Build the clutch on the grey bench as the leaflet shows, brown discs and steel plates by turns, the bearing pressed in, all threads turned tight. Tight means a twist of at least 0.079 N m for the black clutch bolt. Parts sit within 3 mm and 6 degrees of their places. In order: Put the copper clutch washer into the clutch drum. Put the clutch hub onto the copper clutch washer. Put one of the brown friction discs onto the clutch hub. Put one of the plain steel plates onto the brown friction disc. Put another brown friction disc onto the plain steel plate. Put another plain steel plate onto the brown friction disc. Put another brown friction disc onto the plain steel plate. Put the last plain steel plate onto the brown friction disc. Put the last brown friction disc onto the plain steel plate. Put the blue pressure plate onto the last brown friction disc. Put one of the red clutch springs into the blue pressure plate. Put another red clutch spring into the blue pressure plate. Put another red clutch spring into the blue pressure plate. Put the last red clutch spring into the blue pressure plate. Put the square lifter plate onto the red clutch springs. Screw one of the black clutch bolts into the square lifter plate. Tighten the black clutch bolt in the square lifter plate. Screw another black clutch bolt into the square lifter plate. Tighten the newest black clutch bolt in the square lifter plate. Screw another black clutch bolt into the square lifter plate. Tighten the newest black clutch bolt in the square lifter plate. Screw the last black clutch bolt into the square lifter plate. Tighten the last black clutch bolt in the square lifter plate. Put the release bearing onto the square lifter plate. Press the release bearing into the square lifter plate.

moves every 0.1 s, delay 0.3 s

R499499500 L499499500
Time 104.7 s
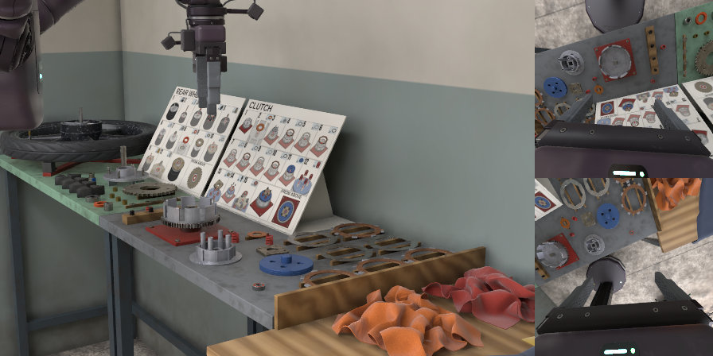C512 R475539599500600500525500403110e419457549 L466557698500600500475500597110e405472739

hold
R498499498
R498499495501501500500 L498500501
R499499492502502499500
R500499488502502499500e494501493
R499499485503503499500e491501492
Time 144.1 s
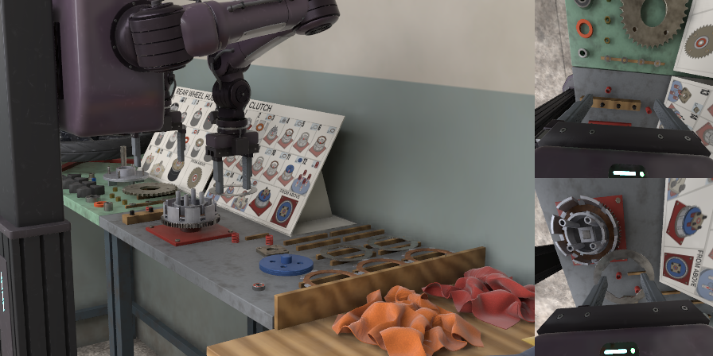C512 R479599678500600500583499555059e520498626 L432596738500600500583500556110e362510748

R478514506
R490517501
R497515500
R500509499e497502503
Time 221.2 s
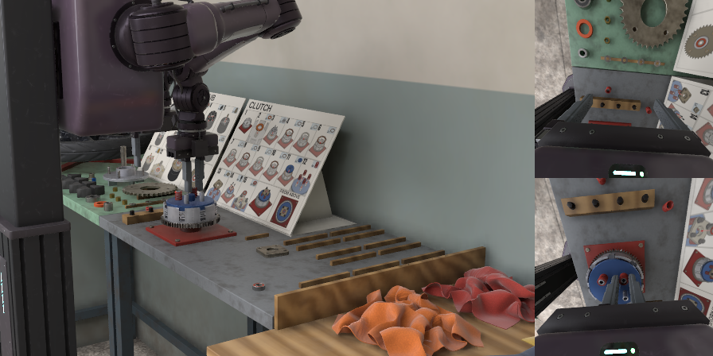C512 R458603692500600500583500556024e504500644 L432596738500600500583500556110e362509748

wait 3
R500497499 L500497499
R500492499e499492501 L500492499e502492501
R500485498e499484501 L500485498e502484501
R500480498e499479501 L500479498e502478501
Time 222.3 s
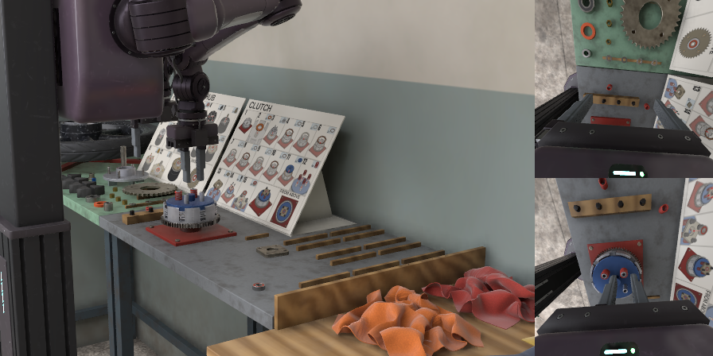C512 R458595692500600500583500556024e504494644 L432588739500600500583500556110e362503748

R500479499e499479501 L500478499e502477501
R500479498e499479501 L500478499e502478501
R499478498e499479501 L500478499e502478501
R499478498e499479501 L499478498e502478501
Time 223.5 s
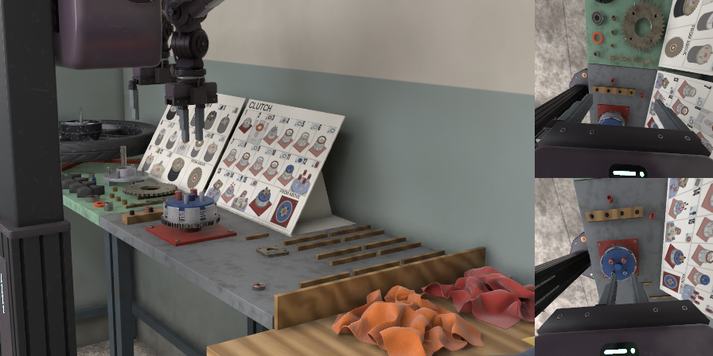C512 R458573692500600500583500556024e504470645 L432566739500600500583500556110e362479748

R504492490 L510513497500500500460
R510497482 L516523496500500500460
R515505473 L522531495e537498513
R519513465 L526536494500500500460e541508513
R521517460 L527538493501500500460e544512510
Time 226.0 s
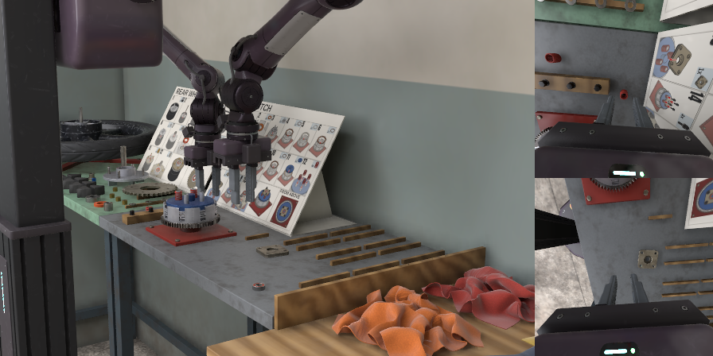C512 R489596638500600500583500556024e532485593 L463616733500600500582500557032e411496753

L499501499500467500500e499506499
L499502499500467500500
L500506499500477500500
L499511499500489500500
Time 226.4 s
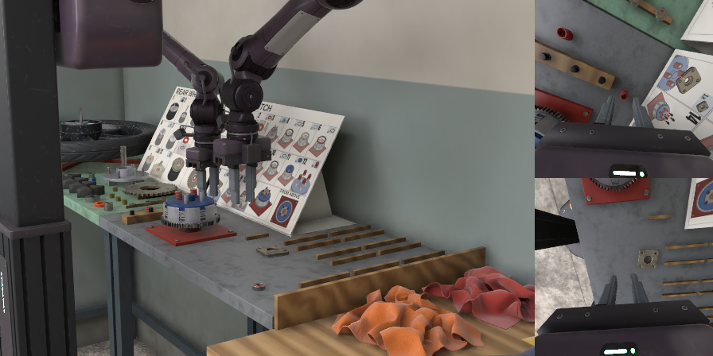C512 R489596638500600500583500556024e532485593 L463617733500600501555500583032e409498752

L500512499500496500500
L500512499500499500496
L500507499
hold
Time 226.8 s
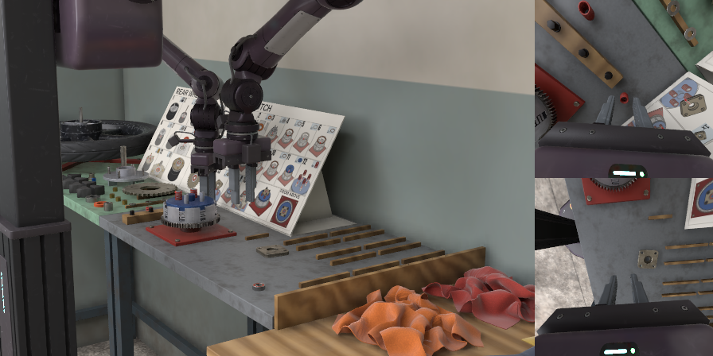C512 R489596638500600500583500556024e532485593 L463620733500600500529500596032e409502752

hold
L499499499500500500496
hold
L499499499500500500496
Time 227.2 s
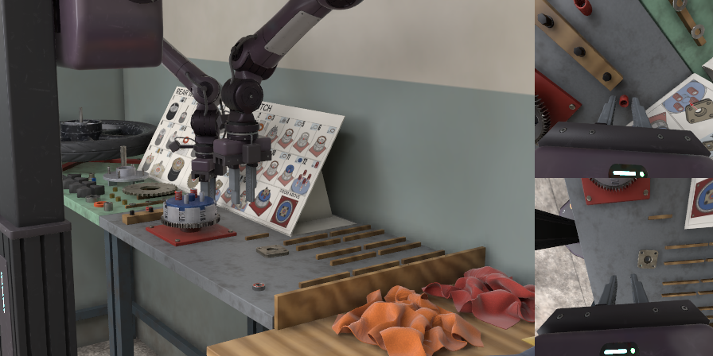C512 R489596638500600500583500556024e532485593 L463623733500600500528500596028e410504751

hold
L500499499500500500496
hold
L500499499500500500496
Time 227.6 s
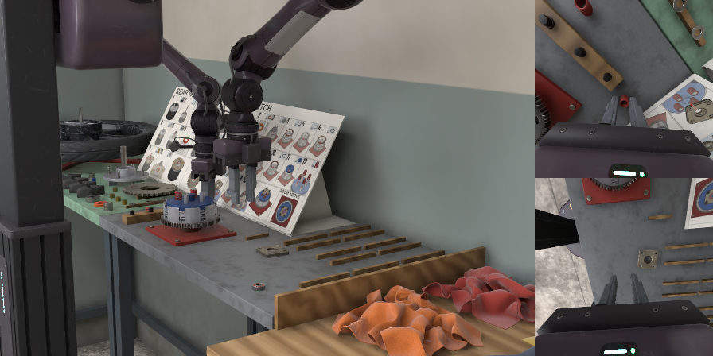C512 R489596638500600500583500556024e532485593 L463623733499600500528500596020e410504751

hold
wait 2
L499492497
L499483493
L498476484
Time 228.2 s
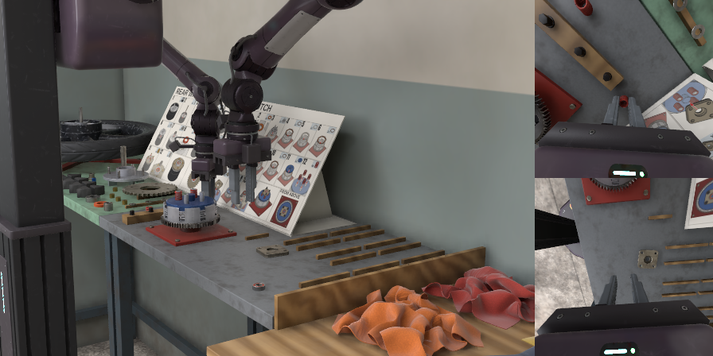C512 R489596638500600500583500556024e532485593 L463623733499600500528500596016e410504751

L497471474e499490503
L496470466e502489503
L494471462501500500500
L494472460
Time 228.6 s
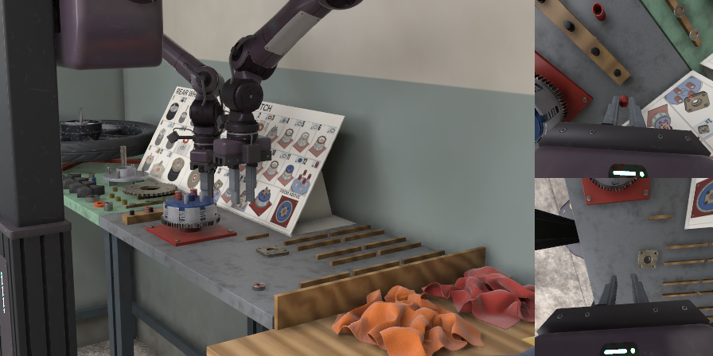C512 R489596638500600500583500556024e532485593 L462615728500600500528500596016e408501752

L494473459
L493475458
L493477458
L493484457e525502493
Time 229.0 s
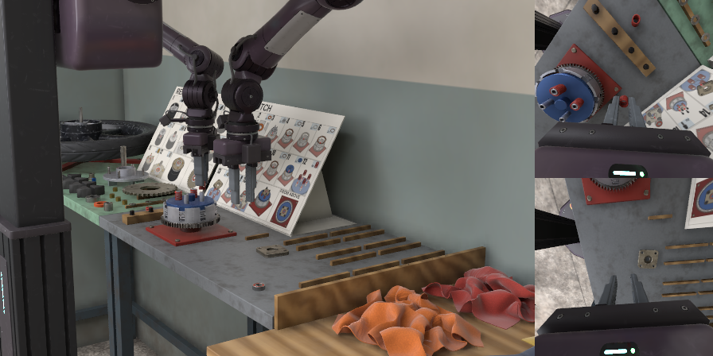C512 R489596638500600500583500556024e532485593 L460602712500600501528499596016e409498753

L493491457e529506489
R499500499 L493498459500500499500e531506486
L494504463e533502484
L495508475e524502487
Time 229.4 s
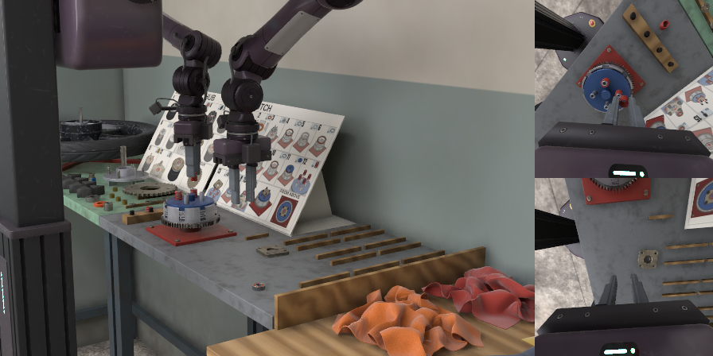C512 R489596638500600500583500556024e532485593 L457594693500600501528499596016e418498750

L497509487
L498506495
hold
hold
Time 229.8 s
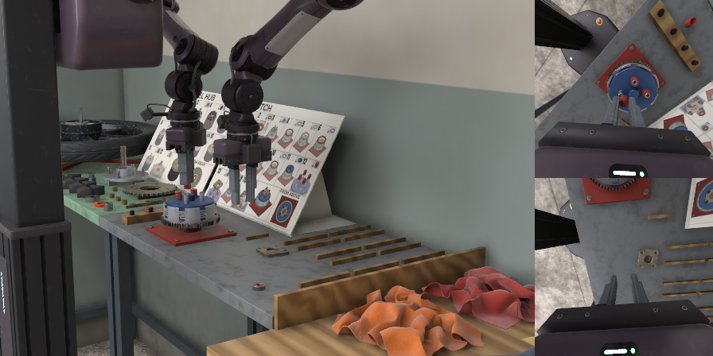C512 R489596637500600500583500556024e532485593 L455596679501600501528499596016e431500744

hold
L499499499
hold
L499501499
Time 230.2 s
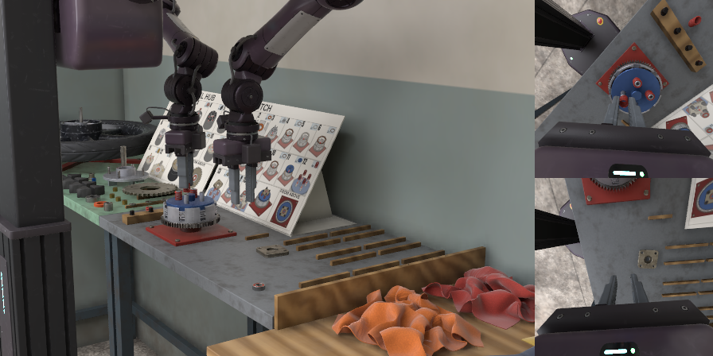C512 R489596637500600500583500556024e532485593 L455597679501600501528499596016e432501743

L499503499
L498505499
L498505499500500501500
L499505499
L499505499500500500506
L499505500
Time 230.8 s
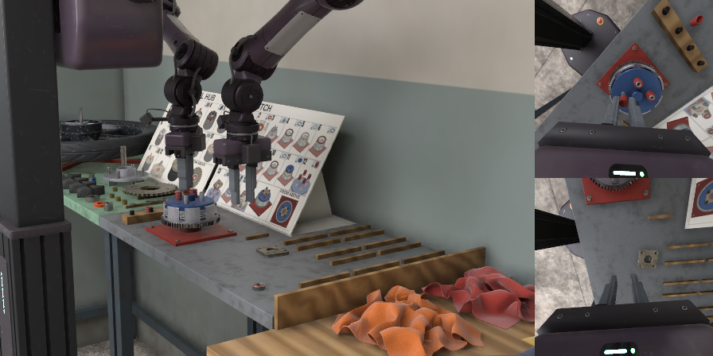C512 R489596637500600500583500556024e532485593 L455598679501600501528499596016e432502743

L499505499499500500500
L499505499
L499504499500500500510
L499502499500500500509
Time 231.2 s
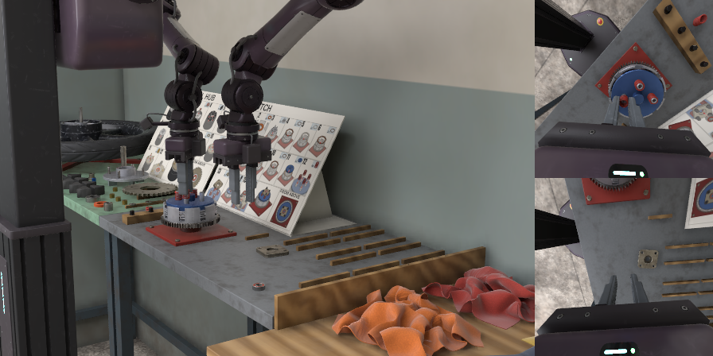C512 R489596637500600500583500556024e532485593 L455601679500600501528499596016e432503742

hold
hold
hold
hold
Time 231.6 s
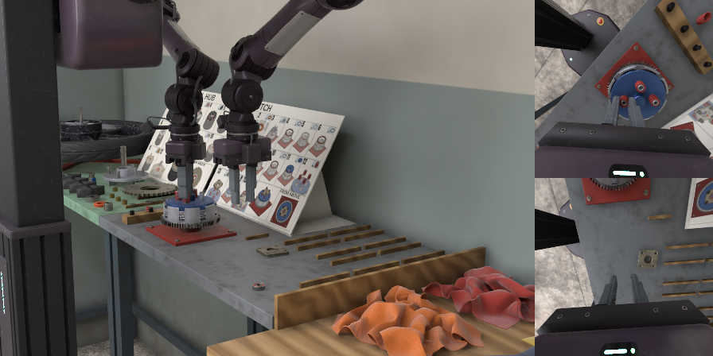C512 R489596638500600500583500556024e532485593 L455603679500600500528500596016e431504742

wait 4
L499500501
hold
hold
hold
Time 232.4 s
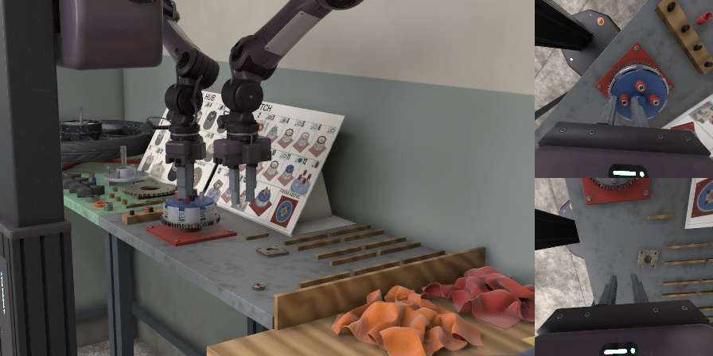C512 R489596637500600500583500556024e532485593 L455603678500600500528500596025e431504742

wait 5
L497492502500501500508
L495486507500502500500
L488486518500506500500
L481489529500511500500
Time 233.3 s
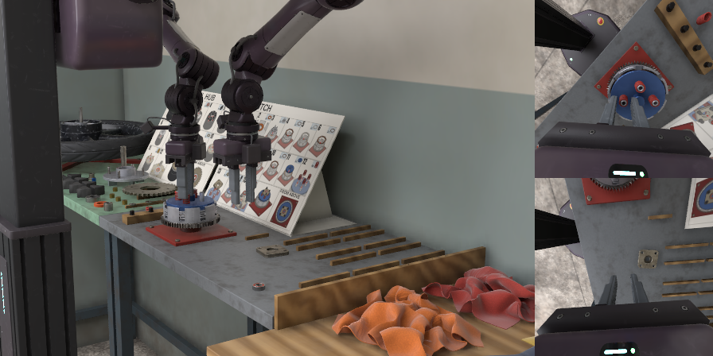C512 R489596637500600500583500556024e532485593 L455603679500600500528500596025e431504742

L476497538500516500500e457480522
L472505543500520500500
L472512544500522500500
L473517543500522500500
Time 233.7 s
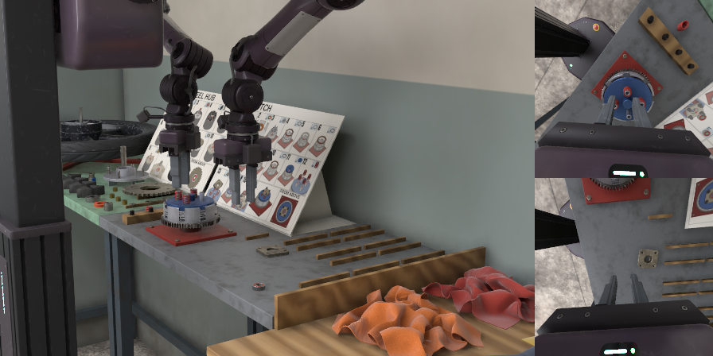C512 R489596637500600500583500556024e532485593 L450597687500600500537500593033e422499748

L474519543500521500500e444497503
L474519542500520500500e447500498
L475520540500518500500e458500495
L479521535501514500500
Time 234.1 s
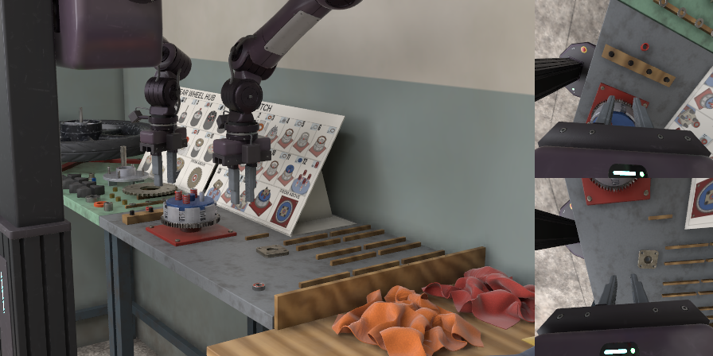C512 R489596638500600500583500556024e532485593 L438602706500600500564500577033e398493755

L485520523501508500500
L492516512
L497508504
hold
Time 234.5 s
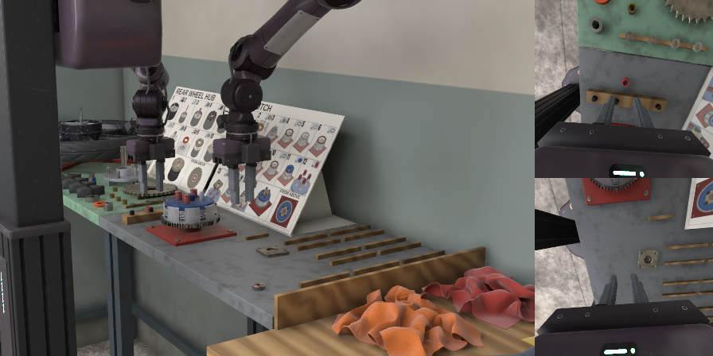C512 R489596638500600500583500556024e532485593 L428612724499600500582501558033e379492753

hold
hold
L500499499
hold
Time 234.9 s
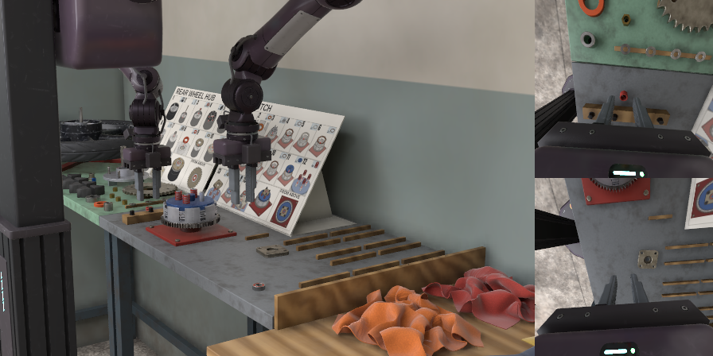C512 R489596638500600500583500556024e532485593 L426616728499600500583500556033e379493753

L501499498
L501499498
hold
hold
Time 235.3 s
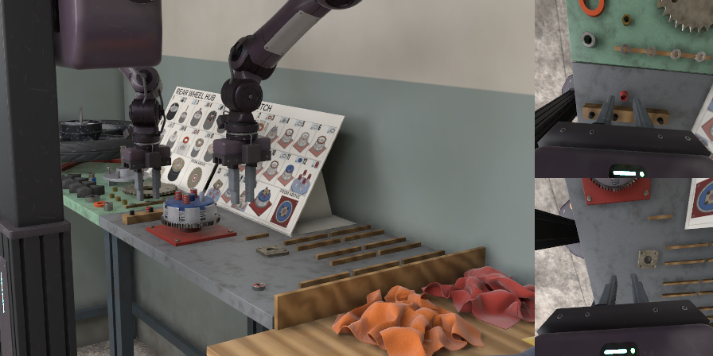C512 R489596638500600500583500556024e532485593 L426616728500600500583500556033e379493753

L499506498
L500513498500500499500
L500516499e505511499
L499514499e504510499
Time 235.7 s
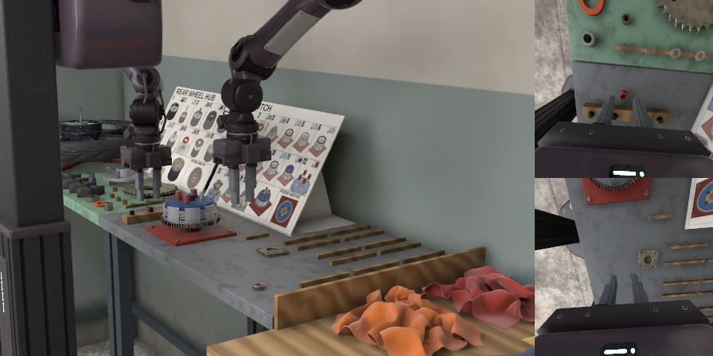C512 R489596638500600500583500556024e532485593 L426616727500600500583500556033e379493753

L499507499e504506499
hold
L500499499
L500499498500500500496
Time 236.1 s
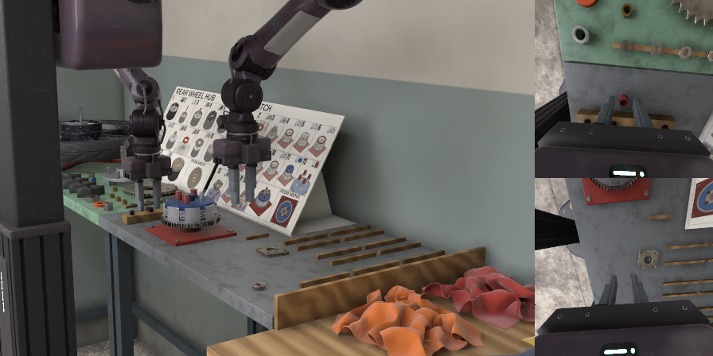C512 R489596638500600500583500556024e532485593 L426623727500600500583500556033e381497753

hold
hold
hold
L500500499500500500496
hold
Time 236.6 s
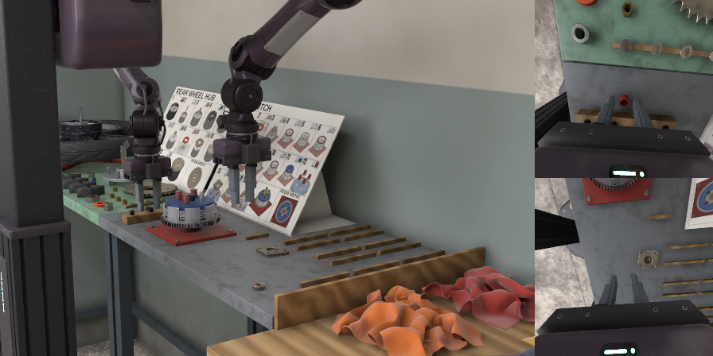C512 R489596638500600500583500556024e532485593 L426623727500600500583500556030e381498753

L499499499500500500496
hold
L500499499500500500496
hold
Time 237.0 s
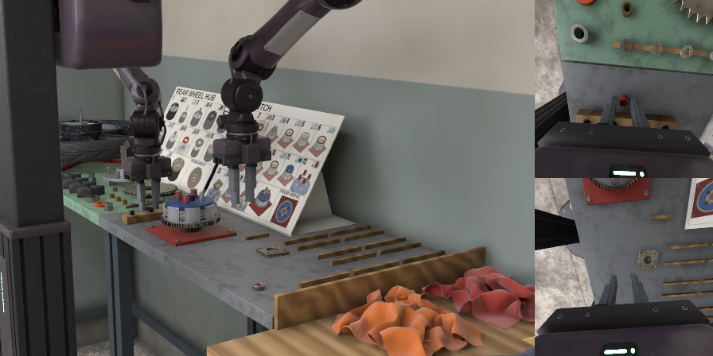C512 R489596638500600500583500556024e532485593 L426623727500600500583500556021e381498753

L500499499500500500496
hold
L499499499501500500496
hold
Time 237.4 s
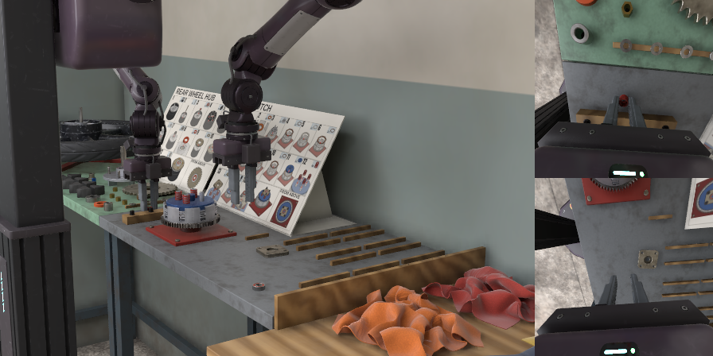C512 R489596638500600500583500556024e532485593 L426623727500600499583500556016e381498753

L500500499500500500500
hold
L500499499
L500498499
